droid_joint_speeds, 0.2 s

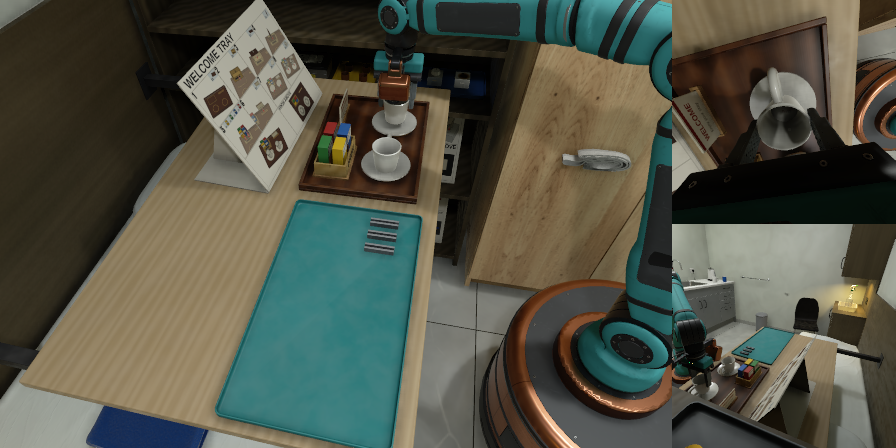R joints 28 12 92 0 77 -122, 685 -338 82, 0 0 -100, -100 -7 0, 64. Camera 544 644 727, 20 -64 -74, -96 -27 -4

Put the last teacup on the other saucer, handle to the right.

[0.01, 0.00, 0.04, 0.03, -0.07, -0.01, 0.47]
